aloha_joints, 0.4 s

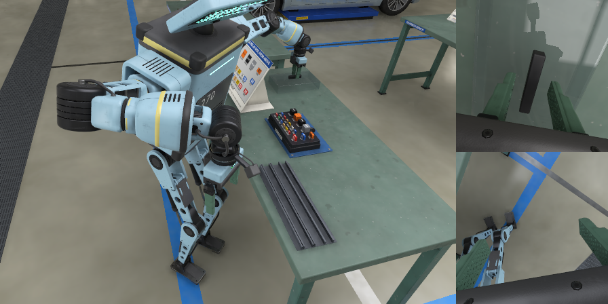R joints -2 114 20 114 112 -83 30, 372 -425 332, 0 0 -100, 0 -100 0, 110. L joints 63 91 -99 41 131 -60 -16, 154 841 74, 0 1 -100, 71 -71 -1, 41. Torso joints 491. Base. Camera 646 -942 952, -35 69 -64, 87 48 4
[1.105, 1.590, -1.721, 0.721, 2.285, -1.055, -0.276, 0.37, -0.030, 1.986, 0.344, 1.984, 1.956, -1.455, 0.518, 1.00, 0.491, 0.000, 0.000, 0.000]

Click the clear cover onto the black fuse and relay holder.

[1.079, 1.559, -1.744, 0.684, 2.339, -1.040, -0.306, 0.37, -0.030, 1.987, 0.344, 1.984, 1.956, -1.454, 0.518, 1.00, 0.491, 0.000, 0.000, 0.000]
